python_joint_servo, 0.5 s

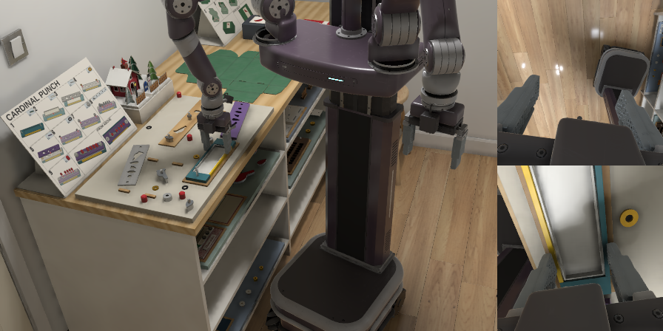R joints 35 46 52 101 0 -19 -50, 236 -309 46, 0 0 -100, 27 -96 0, 63. L joints 38 27 2 110 0 41 -38, 364 425 340, 0 0 -100, 0 -100 0, 94. Torso joints 860. Base. Camera 1393 782 1048, -63 -53 -56, -60 80 -7
right.servo_j([0.608, 0.804, 0.902, 1.763, -0.007, -0.328, -0.877])
right.gripper.move(0.063)
left.servo_j([0.661, 0.474, 0.036, 1.917, 0.000, 0.715, -0.661])
left.gripper.move(0.094)
torso.move(0.860)
base.move(0.000, 0.000, 0.000)

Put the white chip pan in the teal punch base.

right.servo_j([0.622, 0.684, 0.855, 1.848, -0.007, -0.245, -0.733])
left.servo_j([0.660, 0.474, 0.036, 1.917, 0.000, 0.716, -0.660])
